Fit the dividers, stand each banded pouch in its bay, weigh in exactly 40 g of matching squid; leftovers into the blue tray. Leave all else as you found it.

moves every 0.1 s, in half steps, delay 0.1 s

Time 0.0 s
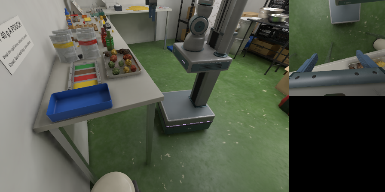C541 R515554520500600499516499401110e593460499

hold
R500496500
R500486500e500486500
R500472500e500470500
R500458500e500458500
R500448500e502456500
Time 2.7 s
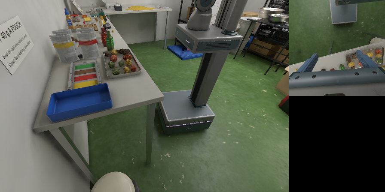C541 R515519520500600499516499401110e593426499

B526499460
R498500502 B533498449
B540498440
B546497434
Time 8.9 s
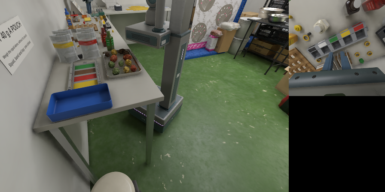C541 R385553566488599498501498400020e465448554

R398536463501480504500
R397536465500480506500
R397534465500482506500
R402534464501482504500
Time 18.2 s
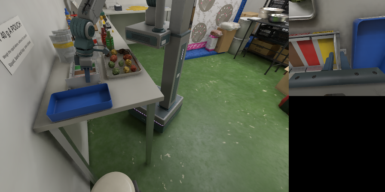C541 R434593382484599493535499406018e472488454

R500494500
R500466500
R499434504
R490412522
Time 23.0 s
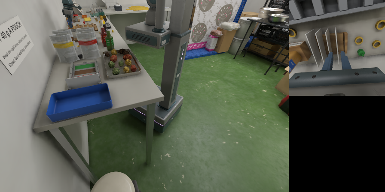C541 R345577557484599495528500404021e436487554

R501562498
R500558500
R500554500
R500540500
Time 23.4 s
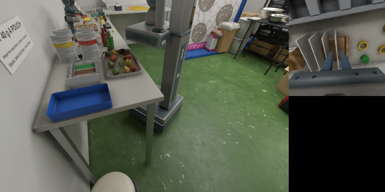C541 R345589556484599495528500404021e434493554

hold
R500504500
hold
R500500500500500500479
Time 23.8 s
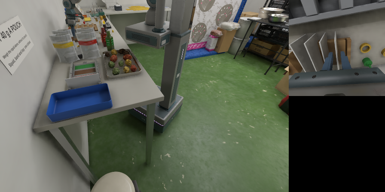C541 R345593556484599495528500404021e433496554

hold
hold
hold
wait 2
R500468500
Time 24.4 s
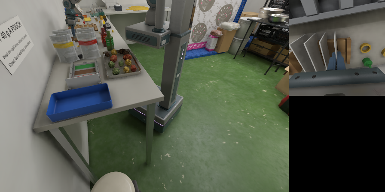C541 R345593556484599495528500404002e433497554

R500434500
R503402497
R509396488
R521408460
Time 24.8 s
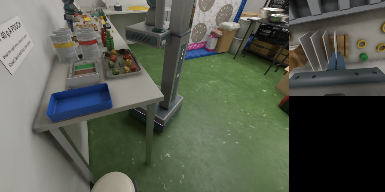C541 R345582556483598495528500404002e435490554

R537428429499500502500
R546440411499498502500
R546444409499498502500
R546448409
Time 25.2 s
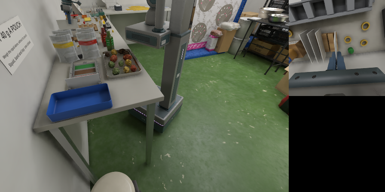C541 R351566544482598495528500404002e442473549

R546448409499498502500
R547446407
R548446409498498501500
R546446409
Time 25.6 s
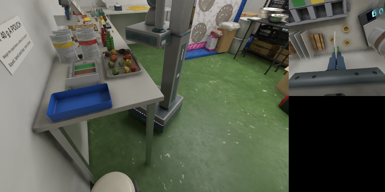C541 R359557528481598495529500404002e450459540

R546446409499498502500
R547446407
R549450407499498502500
R549458407
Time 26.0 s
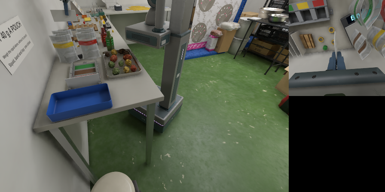C541 R370544507480598494530500405002e459449531

R550470403498498501500
R551484398
R554494396499498502500
R553498398499498502500
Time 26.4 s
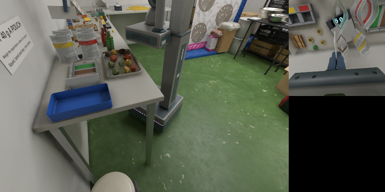C541 R380538487479597493531500405002e466444523

R553498398
R553498398498498501500
R553500398
R553510398499498502500
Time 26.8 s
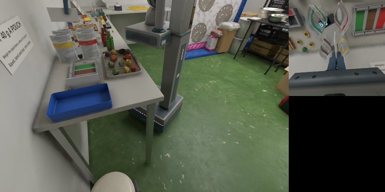C541 R391538467478597492532500405002e471442514

R553524400499498502500
R549540405
R546550409497498503500
R546556411
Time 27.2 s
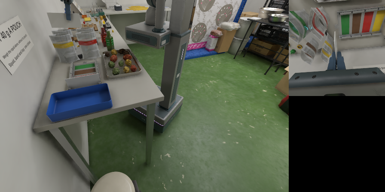C541 R402542446477597492533500406002e472443504

R546556411
R546556411499498502500
R546556411
R548556411
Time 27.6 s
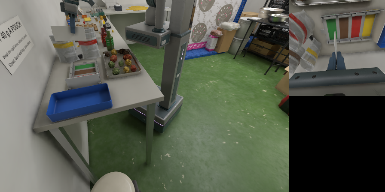C541 R411554428475596491534500406002e472449491

R547556413497498503500
R546556411
R545556415e507548434
R540564426e503552439
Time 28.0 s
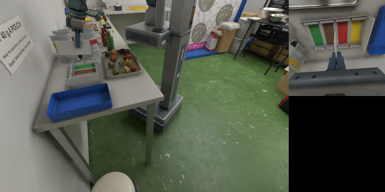C541 R421565410474596490535499406002e473457477

R529570443499498502500e502552445
R516570469
R507562487
R502540499
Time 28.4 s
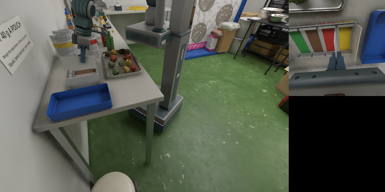C541 R427579398473596490536500407002e473468466

hold
hold
R499498502
hold
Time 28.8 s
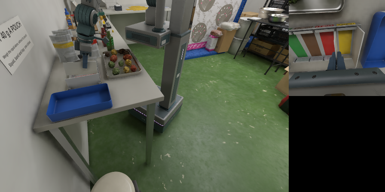C541 R427584398473596489536500407002e473470464

hold
R502516501500502500500
R504532499
R508536500
R512526503502500499500
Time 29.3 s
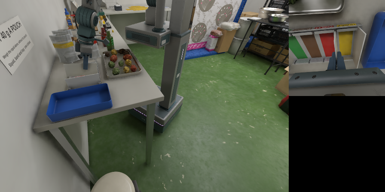C541 R428587398473596489535499406002e473472462

R507520504503500495500
R502518501504500491500
R498520501506500483500
R496516501507500481500
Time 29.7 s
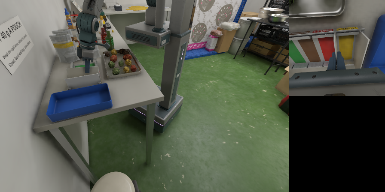C541 R428592398476597491535500406002e471476461

R496510501504500486500
hold
hold
hold
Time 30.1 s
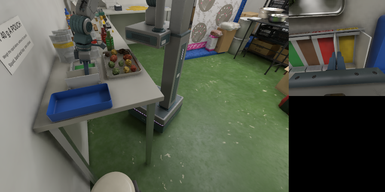C541 R427594398485599494535499406002e465480463

R499502502500500500516
hold
R500500500
hold
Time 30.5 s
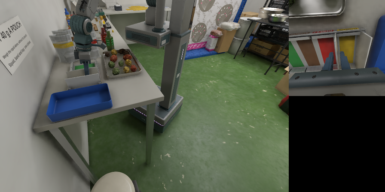C541 R427594398485599494535499406018e465480463

R501480498
R500448500502500501500
R495420511
R485406533
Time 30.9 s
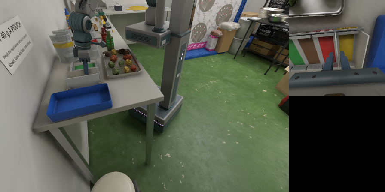C541 R427590398485599494535500406018e466478464

R470412558
R459426580500502500500
R454442591500502500503
R450446597
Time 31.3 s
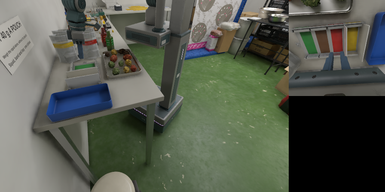C541 R422572408484599494535500406018e466465475

R452446597
R452446597500502500500
R453446595
R450446597
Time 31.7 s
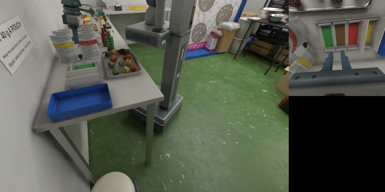C541 R412562427484599494534500406021e465455489

R450448599
R449456600501502498500
R449468602
R448484606
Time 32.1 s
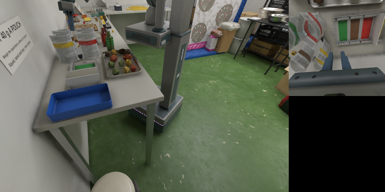C541 R402551447484599494533500406021e465448503

R446494606500502500500
R445498608
R445498608
R445500608502502501500e482508555
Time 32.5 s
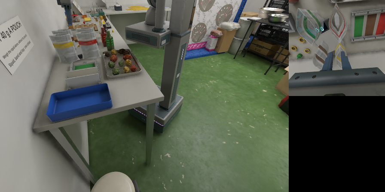C541 R393549466485599494532499405021e463447515

R445502608
R445504608
R448508606499502502500
R448516606
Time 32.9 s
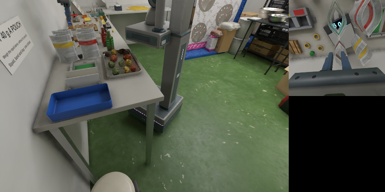C541 R380549490484599495531500405021e459449526

R448524604500502500500
R448534604
R449540602
R451542601
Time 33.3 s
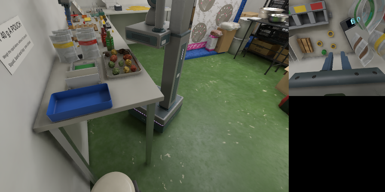C541 R370553509484599495530500405021e453455536

R449542600499502502500
R449542600
R449542600
R451542601502502501500
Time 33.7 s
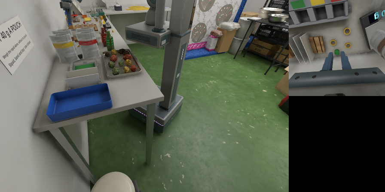C541 R360561529484599494530499404021e446465545

R451540601
R451540601500502500500
R455538594
R461534579
